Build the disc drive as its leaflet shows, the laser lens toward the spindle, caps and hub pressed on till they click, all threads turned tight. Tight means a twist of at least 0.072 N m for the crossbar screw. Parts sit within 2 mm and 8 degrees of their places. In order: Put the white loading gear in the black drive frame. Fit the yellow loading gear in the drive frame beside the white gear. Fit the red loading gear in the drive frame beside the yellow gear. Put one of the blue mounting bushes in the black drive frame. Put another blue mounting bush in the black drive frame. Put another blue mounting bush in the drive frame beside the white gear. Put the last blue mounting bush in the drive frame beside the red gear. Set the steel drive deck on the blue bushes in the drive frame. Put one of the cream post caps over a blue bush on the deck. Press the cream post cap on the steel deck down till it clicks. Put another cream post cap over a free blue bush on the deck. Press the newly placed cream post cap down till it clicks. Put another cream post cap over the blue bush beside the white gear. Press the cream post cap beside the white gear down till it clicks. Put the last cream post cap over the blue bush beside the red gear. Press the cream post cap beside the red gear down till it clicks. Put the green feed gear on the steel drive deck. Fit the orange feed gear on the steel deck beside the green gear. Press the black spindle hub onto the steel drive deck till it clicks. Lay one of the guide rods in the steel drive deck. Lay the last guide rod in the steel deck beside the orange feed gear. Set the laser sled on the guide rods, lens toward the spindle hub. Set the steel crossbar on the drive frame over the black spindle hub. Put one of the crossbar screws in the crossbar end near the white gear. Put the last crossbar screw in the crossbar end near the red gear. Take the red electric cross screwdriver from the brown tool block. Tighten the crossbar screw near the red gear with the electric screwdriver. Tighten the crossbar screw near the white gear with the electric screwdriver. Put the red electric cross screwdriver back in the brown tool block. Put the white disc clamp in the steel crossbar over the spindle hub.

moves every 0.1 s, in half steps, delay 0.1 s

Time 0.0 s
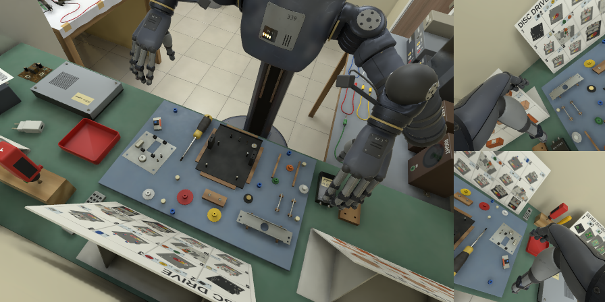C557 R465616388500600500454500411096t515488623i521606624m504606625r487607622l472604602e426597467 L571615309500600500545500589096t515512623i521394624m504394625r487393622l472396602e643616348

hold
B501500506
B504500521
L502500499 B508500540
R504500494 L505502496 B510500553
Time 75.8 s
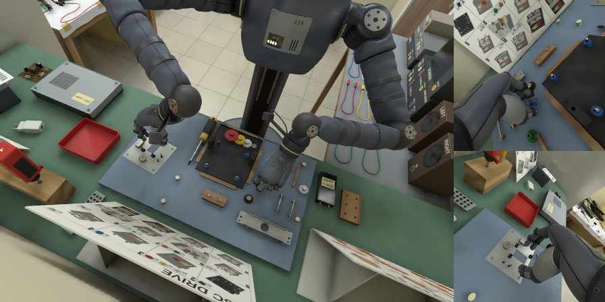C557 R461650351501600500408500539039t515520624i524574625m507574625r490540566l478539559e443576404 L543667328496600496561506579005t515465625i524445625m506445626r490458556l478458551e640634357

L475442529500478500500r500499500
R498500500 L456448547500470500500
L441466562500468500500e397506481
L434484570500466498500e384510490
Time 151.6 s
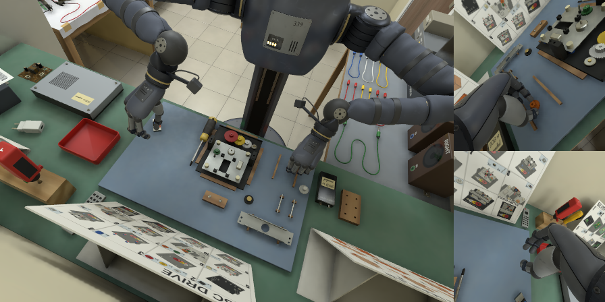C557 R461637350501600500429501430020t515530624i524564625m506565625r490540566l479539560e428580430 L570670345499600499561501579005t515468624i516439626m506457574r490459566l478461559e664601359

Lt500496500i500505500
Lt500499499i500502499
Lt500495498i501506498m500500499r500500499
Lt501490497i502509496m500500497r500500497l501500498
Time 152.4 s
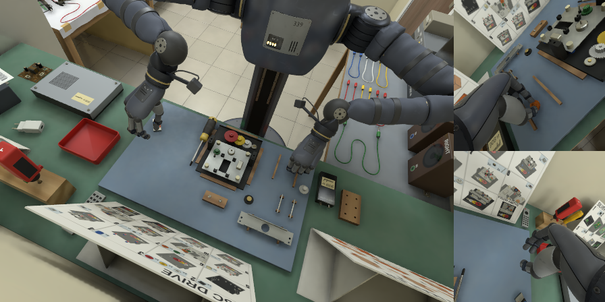C557 R461637350501600500429501430020t515530624i524564625m506565625r490540566l479539560e428580430 L570670345499600499561501579000t515465624i516444625m506457571r490459563l479461557e664601359

L498462500500504500500m500500497r500500497l500500498
L492444502500510500500i501507497m500500497l500500498
L470436504500520500500t501494498i501507498m500500497r500500497l500500498
L444436505500528500500m500500497r499499498l500499498e465458474
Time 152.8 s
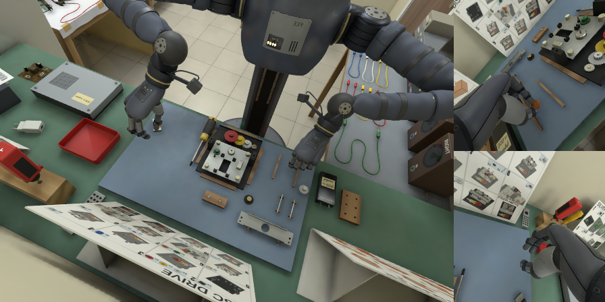C557 R461637350501600500429501430020t515530624i524564625m506565625r490540566l479539560e428580430 L570662345499600499564501577000t515465624i516444625m506456567r491459560l479460554e665597359

L419456503500532500500i501506498m500499498e439466459
L403478504500534500500e422480452
L398492507500534500500t500494499r500499500e414488453
L400498507500532500500e407490459
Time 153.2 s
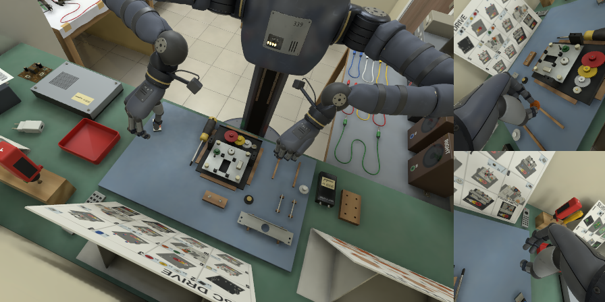C557 R461637350500600500429501430020t515530624i524564625m506565625r490540566l479539560e428581430 L553653347499600499580501560001t515465624i516444625m507455564r490459558l478459552e653590352

L400500507500532502500e410492466
L398500507500534502500
L398502507500532500500
L400500507500532500500
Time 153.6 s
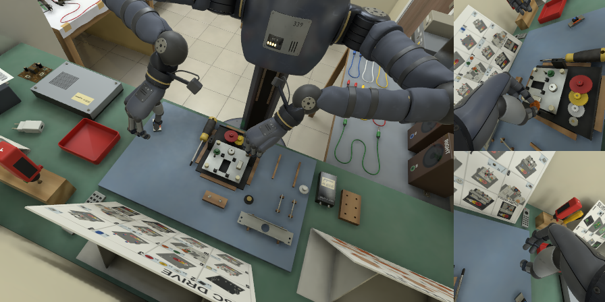C557 R461637350500600500429501430020t515530624i524564625m506565625r490540566l479539560e428581430 L531653348499600500593501538001t515466624i516444625m507455564r490458558l479459552e632588344

L404508508500532502500
L414516506500528502500e418514495
L444528505e443518499
L474534501498504502500e469520500
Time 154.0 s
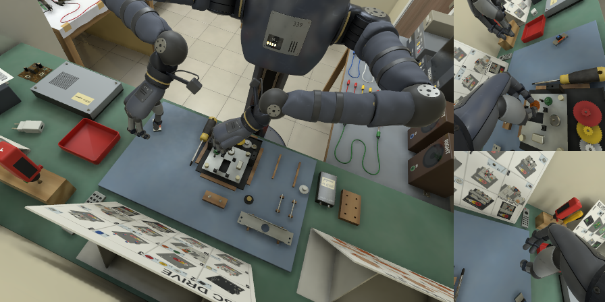C557 R461637350500600500429501430020t515530624i524564625m506565625r490540566l479539560e428580430 L510654350500600500599500515001t515465624i516444625m507455564r490458558l479459552e612590342

L494524501
hold
L502502500500500500500
hold
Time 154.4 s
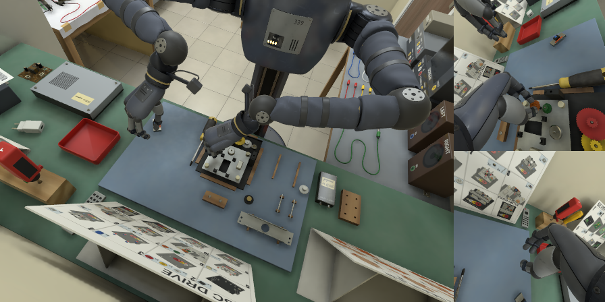C557 R461637350500600500429501430020t515530624i524564625m506565625r490540566l479539560e428580430 L506659351499600500599501513001t515465624i516444625m507455564r490458558l479459552e608593342

hold
hold
L500502502500500498500
L500504502497500496500
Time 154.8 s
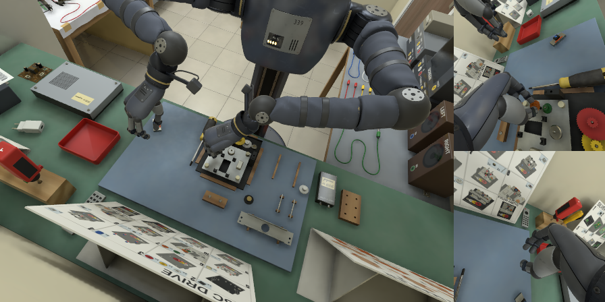C557 R461637350501600500429501430020t515530624i524564625m506565625r490540566l479539560e428580430 L506659350499600500599501513001t515465624i516444625m507455564r490458558l479459552e608593342

L498506500
L500508500
L502510500
L502510500
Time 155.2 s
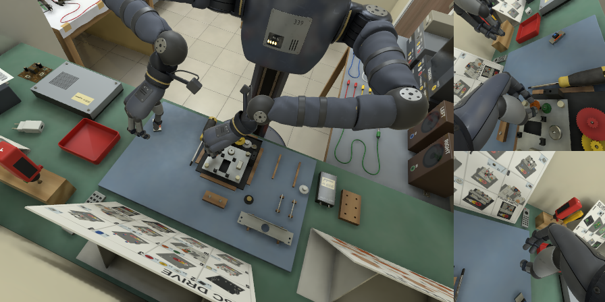C557 R461637350501600500429501430020t515530624i524564625m506565625r490540566l479539560e428580430 L506660351501600499599500513001t515465624i516444625m507455564r490458558l479459552e607593342

L500508500
L500508502
L500508500
L500508500
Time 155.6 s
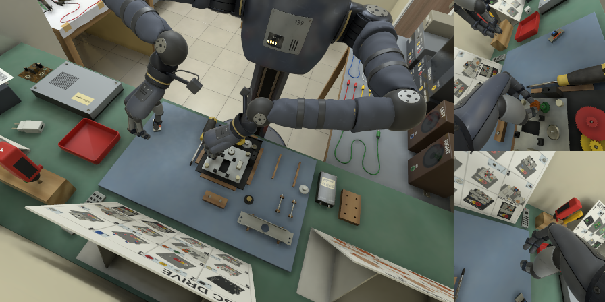C557 R461637350501600500429501430020t515530624i524564625m506565625r490540566l479539560e428580430 L506662351501600499599500513001t515465624i516444625m507455564r490458558l479459552e607594342

hold
hold
L500500500
Lt502493498i501505499m500500501
Lt501495498i501504499
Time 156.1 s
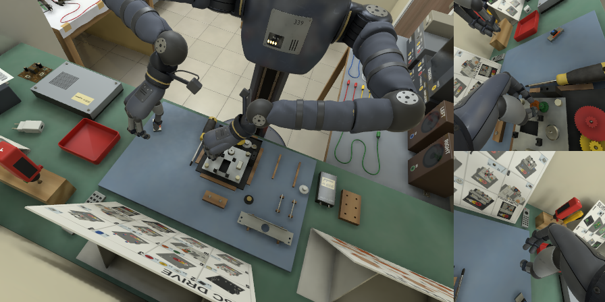C557 R461637350501600500429501430020t515530624i524564625m506565625r490540566l479539560e428580430 L506663351501600499599500513001t515465624i516444625m507455564r490458558l479459552e607595342

Lt500498500i500501500m500501500
Lt500501500i500499499m500500499
Lt499502500i499498499
Lt500503500i500497500
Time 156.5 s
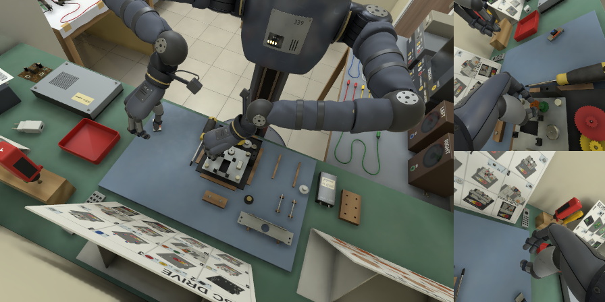C557 R461637350501600500429501430020t515530624i524564625m506565625r490540566l479539560e428580430 L506664351501600499599500513002t515466625i516443625m507456565r490458558l479459552e607595342

Lt500504500i499496500
Lt500508500i499491501m500499503r500502503l500500502
Li499492500m500499504r500503504l500501503
Li500494500m500501507r500501506
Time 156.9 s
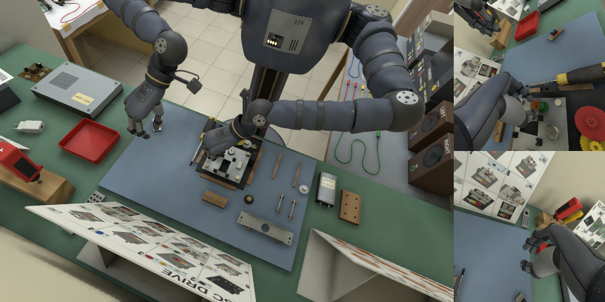C557 R461637350501600500429501430020t515530624i524564625m506565625r490540566l479539560e428580430 L506664351501600499599500513009t515471625i515438625m507455565r490458558l479459553e607595342

Li500497500m500501504
Lt500503500r500499503l500500502
Lm499500502r500500502
Lr500500502
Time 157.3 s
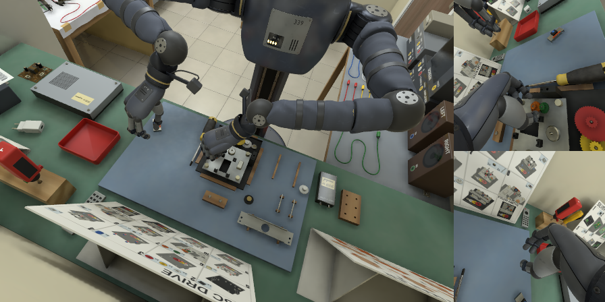C557 R461637350501600500429501430020t515530624i524564625m506565625r490540566l479539560e428580430 L506663351501600499599500513016t515475624i515431625m507456571r490460564l478460556e607595342

L500498500m500500502l500500502
L500496500m500500502
L500488500
L504480499500498500500t500499500l501500501
L512472488500492500500m500500501
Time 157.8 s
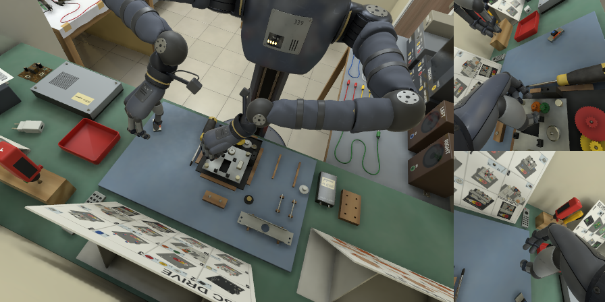C557 R461637350501600500429501430020t515530624i524564625m506565625r490540566l479539560e428580430 L506662351501600499599500513017t515476624i515431625m506456573r490460566l478460558e607594342

L523470473500482500500
L540478452498470502500l500501501
L555490435498460502500e551492500
L563496427498454502500e553496502
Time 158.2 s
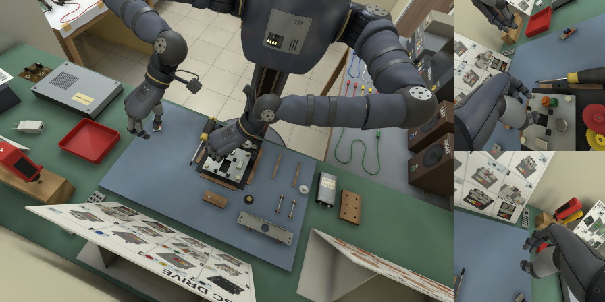C557 R461637350501600500429501430020t515530624i524564625m506565625r490540566l479539560e428580430 L511657345500600498596500526016t515475624i515431625m506456574r490460566l479460559e613591342

L563498427498452502500e554500504
L563504427499452504500e548508505
L561510427499454504500e544510506
L555522435499456504500
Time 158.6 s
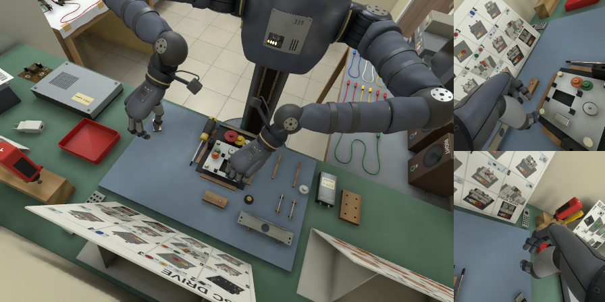C557 R461637350501600500429501430020t515530624i524564625m506565625r490540566l479539560e428580430 L525657328498600497581503559016t515475624i515431625m506456574r490460566l478461560e625592342

L545540449498460502500
L525544471498474500500
L508540490500490500500
L500524500500498500500
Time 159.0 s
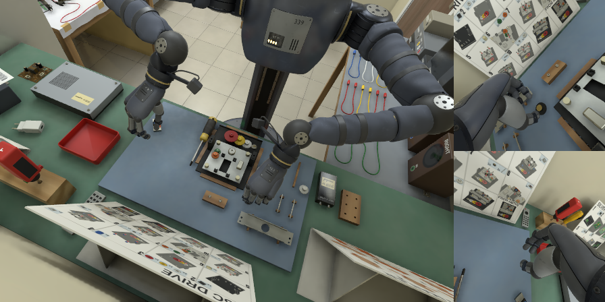C557 R461637350501600500429501430020t515530624i524564625m506565625r490540566l479539560e428579430 L534664317497600496562505579016t515475624i515431625m506456574r490460566l478461560e629597343

hold
hold
hold
L498512500
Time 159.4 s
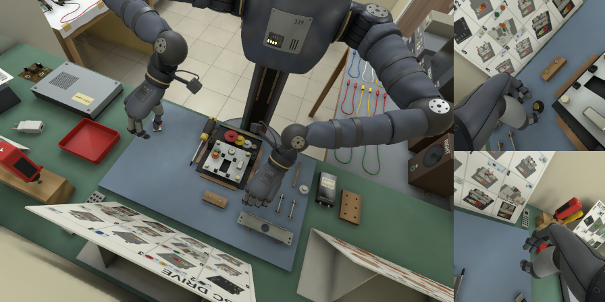C557 R461637350501600500429501430020t515530624i524564625m506565625r490540566l479539560e428579430 L534667317497600496561505579016t515475624i515431625m506456574r490460566l478461560e629599343

L498522502498500500500
L500520502
L500510500
hold
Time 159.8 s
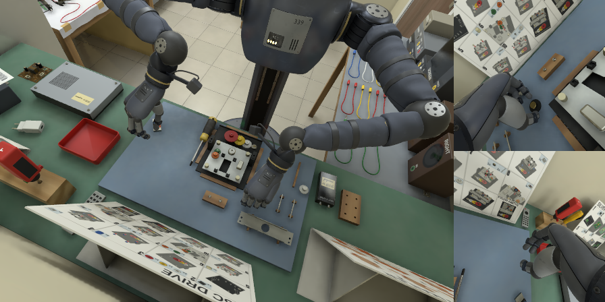C557 R461637350501600500429501430020t515530624i524564625m506565625r490540566l479539560e428579430 L534670317497600495561506579016t515475624i515431625m506456574r490460566l478461560e629601343

hold
hold
Lt500496500i500505500
L500500500502500500500
Lt500496500i500505500
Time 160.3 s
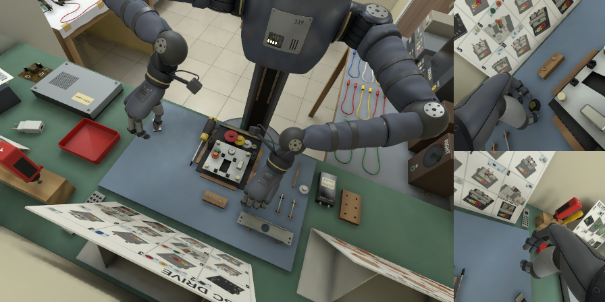C557 R461637350501600500429501430020t515530624i524564625m506565625r490540566l479539560e428579430 L534671317497600495561506579014t515474624i515433626m506456574r490460566l478461560e629602343

Lt500496500i500505500
Li500505500
Lt500497500i500506500
Lt500496500i501506500
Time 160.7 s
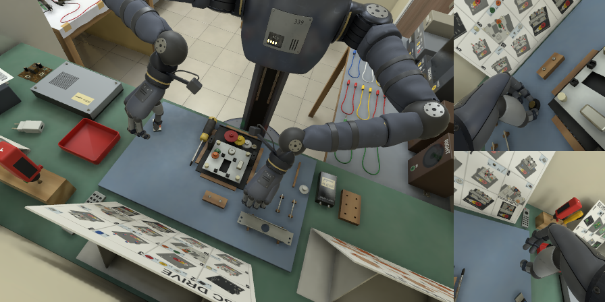C557 R461637350501600500429501430020t515530624i524564625m506565625r490540566l479539560e428579430 L534671317497600496561505579007t515469624i515439626m506456574r490460566l478461560e628602343

Lt500496500i500501500
Lt500499500i500503499
Lt501496499i501507498m500500499r500500499l500500499
Lt501492497i502512496m500500497r500500497l501500497
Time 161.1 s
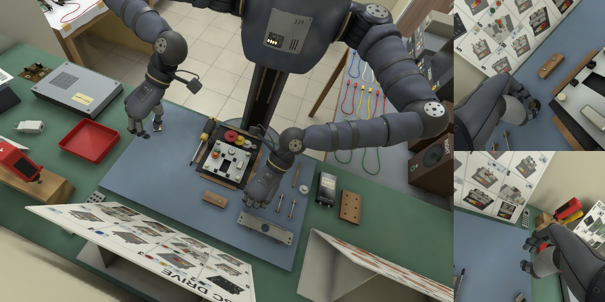C557 R461637350501600500429501430020t515530624i524564625m506565625r490540566l479539560e428579430 L534670317497600496561505579004t515468625i516441626m506456574r490460566l478461560e628601343

Lt501489496i502513495
Li502512496m500500497r500500497l501499497
Lt501488497m500500497r500500497l501499497
Lt501490498i501508498m500500498r500500498l501500498
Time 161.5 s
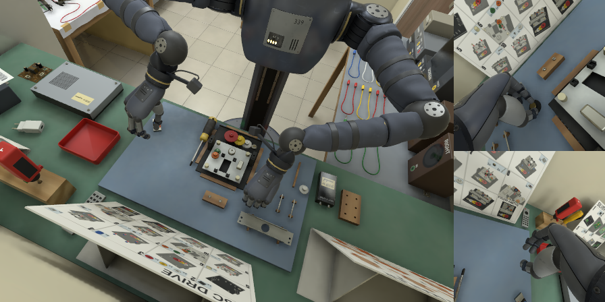C557 R461637350501600500429501430020t515530624i524564625m506565625r490540566l479539560e428579430 L534670317497600496561505579003t515468624i516444625m506456571r490460563l479461556e628601343

Lt500497499i500503499m500500501r500500501l500501501
Lt500501500i500499500
Lt500503500i500498500
Lt500503500i500497500
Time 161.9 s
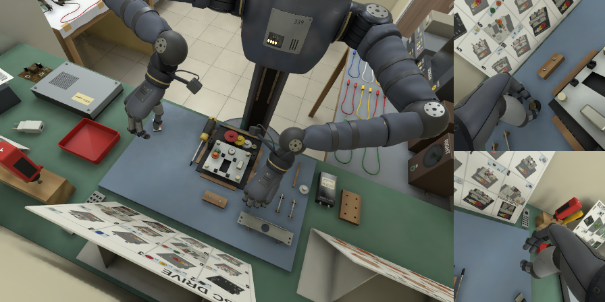C557 R461637350501600500429501430020t515530624i524564625m506565625r490540566l479539560e428579430 L534670317497600496561505579005t515469624i516442626m506456571r490460563l479461557e628601343

Lt500505500i499496500
Lt500509500i499491500m500500501r500500502l500500501
Lt500509500i499491500m500500502l500500502
Lt501508500r500500502
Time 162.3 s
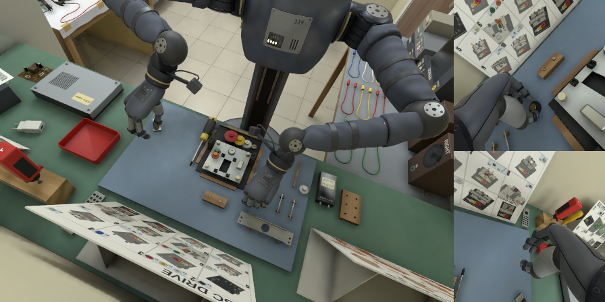C557 R461637350501600500429501430020t515530624i524564625m506565625r490540566l479539560e428579430 L534671317497600496561505579014t515475624i515436626m506456572r490460564l479461557e628602343

hold
Lm500501501r500500501l500500501
hold
Lt500500501
hold
Lt500499501
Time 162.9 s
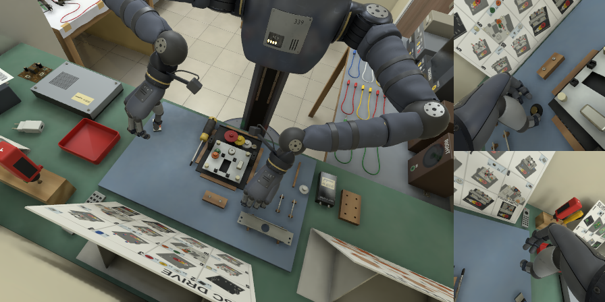C557 R461637350501600500429501430020t515530624i524564625m506565625r490540566l479539560e428579430 L534671317497600496561505579021t515481624i515431626m506457574r490460566l478461559e628601343

Lt500498500
hold
Lt499498500
hold
hold
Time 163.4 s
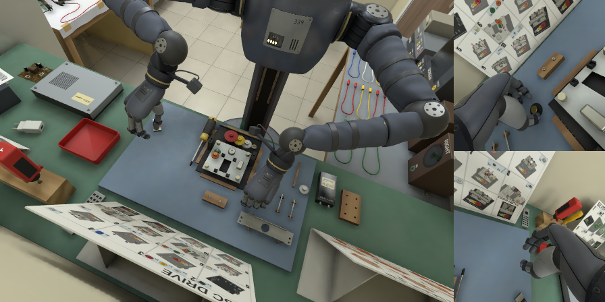C557 R461637350501600500429501430020t515530624i524564625m506565625r490540566l479539560e428579430 L534670317497600496561505579019t515478625i515431626m506457574r490460566l478461559e628601343

Lt500499500
hold
hold
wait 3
L507502505t500494500i500506500
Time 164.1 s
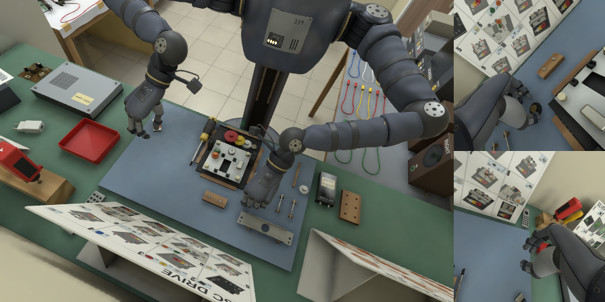C557 R461637350501600500429501430020t515530624i524564625m506565625r490540566l479539560e428579430 L534670317497600496561505579018t515477625i515431626m506457574r490460566l478461559e628601343

L512504510
L510502508t500495500i500506500
Lt500496500i501506500
Lt500497500i501506500
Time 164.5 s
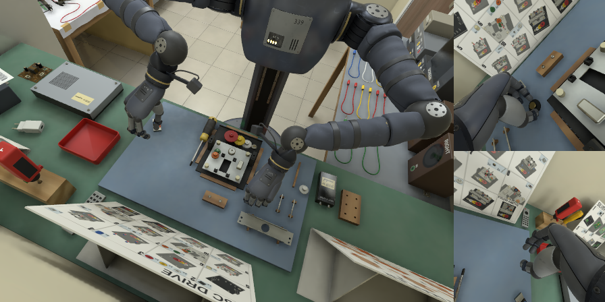C557 R461637350501600500429501430020t515530624i524564625m506565625r490540566l479539560e428579430 L535671318497600496561505579008t515470624i515437626m506457574r490460566l478461559e630602344

Lt500496500i501506500
Lt500495500i501507500
Lt500494500i500502500
Lt500497499i501505498
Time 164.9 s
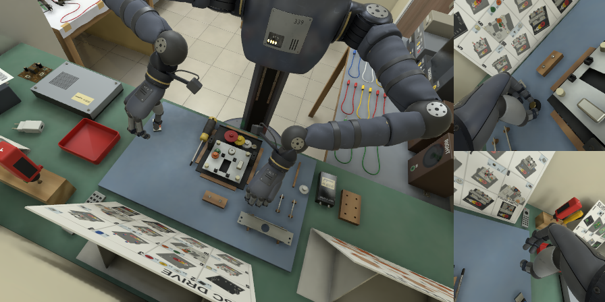C557 R461637350501600500429501430020t515530624i524564625m506565625r490540566l479539560e428579430 L535670318497600496561505579004t515469625i516441627m506457574r490460566l478461559e630602344

L500504500t500493498i501509497m500500499r500500499
Lt501489496i502514495m500500497r500500497l501499498
Lt501487496i502515495
Lm500500497r500500497l501499497
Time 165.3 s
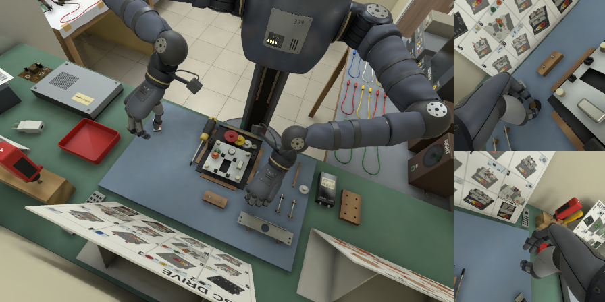C557 R461637350501600500429501430020t515530624i524564625m506565625r490540566l479539560e428579430 L535671318497600496561505579003t515468625i516442626m506457573r490460565l479461559e630602344

Lm500500497r500500497
Lm500500497l500500498
Lm500500497r500500497l500500498
L500502500
L500496500t501489497i502514496m500500497r500500497l500499498
L500484500t501490497i502513496m500500497l500499498e500482498
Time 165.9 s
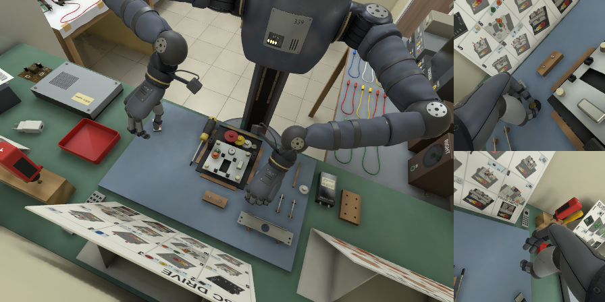C557 R461637350501600500429501430020t515530624i524564625m506565625r490540566l479539560e428579430 L535671318497600496561505579003t515467624i516442626m507456568r491460560l479460554e630602344

L500464500m500500497r500499498l500499498
L497448507i502511496m500499497l500499498
L489438527r499499499
L480442553r499499499
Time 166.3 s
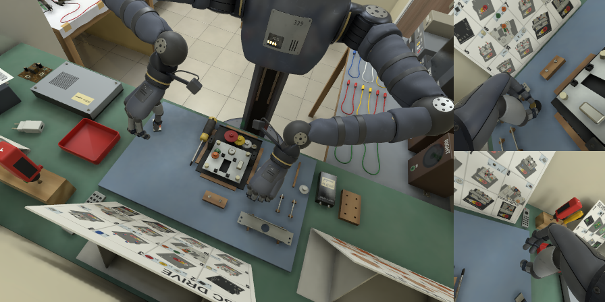C557 R461637350501600500429501430020t515530624i524564625m506565625r490540566l479539560e428580430 L535664319497600496561505579003t515468625i516444626m507456564r491459557l478459552e631597344

L469460573t501490497
L463482584r500498499e454490493
L462494589e446496492
L464500588e442500495
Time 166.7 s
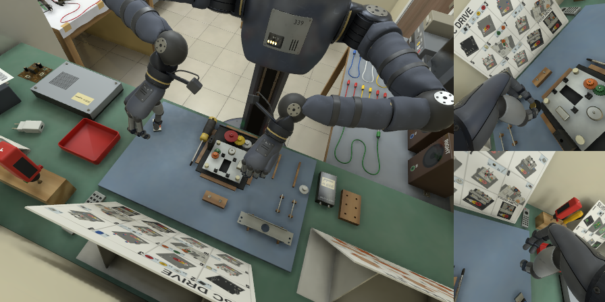C557 R461637350501600500429501430020t515530624i524564625m506565625r490540566l479539560e428579430 L529655333497600496561505579003t515468624i516444626m507455563r490458556l478458551e625593343

L465508584500500500500
L468512575
L480522553
L489528529
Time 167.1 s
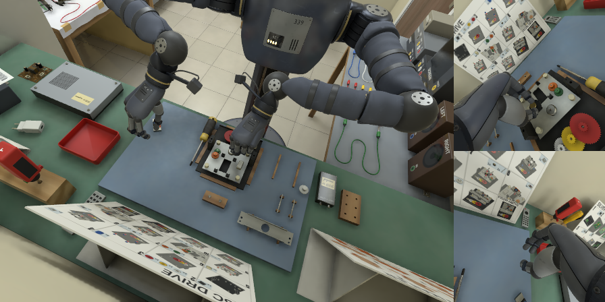C557 R461637350501600500429501430020t515530624i524564625m506565625r490540566l479539560e428579430 L522656352497600496561505579003t515468624i516444626m507455563r490457556l478458551e612595342

L496520509
hold
hold
hold
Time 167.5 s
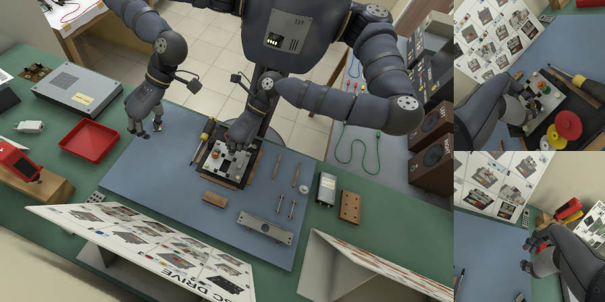C557 R461637350501600500429501430020t515530624i524564625m506565625r490540566l479539560e428579430 L521660355497600496561505579003t515468624i516444626m507455563r490457556l478458551e609598342

L502500500498500500500
L500502500494500501500
L500504500494500501500
L500506500
L500508500
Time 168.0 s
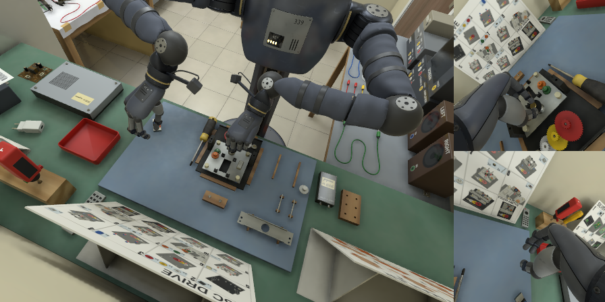C557 R461637350501600500429501430020t515530624i524564625m506565625r490540566l479539560e428579430 L520661355496600493561508579003t515468624i516444626m507455563r490457556l478458551e609599342

L500510500
Le494496501
L500502500
hold
